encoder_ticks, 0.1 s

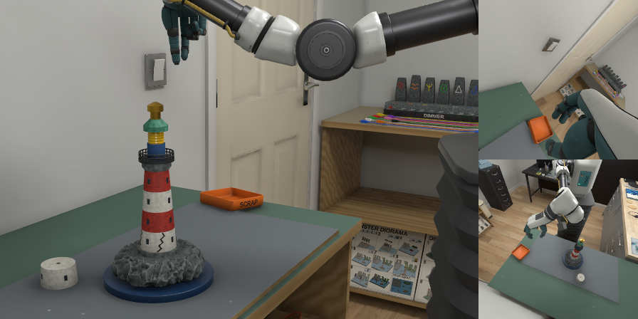R joints 68 -6 52 -49 -109 66, 620 -292 1206, 1 -11 -99, 14 -98 11, 34, tips 14 23 124, 23 71 125, 6 72 125, -10 40 66, -21 39 60. Torso joints 432. Base. Camera 273 837 1268, 19 -96 -22, -98 -20 1
2821,1980,2636,1492,812,2799,34,14,23,124,23,71,125,6,72,125,-10,40,66,-21,39,60,432,0,0,2048

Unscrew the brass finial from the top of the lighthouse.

2821,1981,2635,1493,813,2799,34,15,23,124,24,71,125,6,72,125,-10,40,66,-21,39,59,432,-30,-11,2125
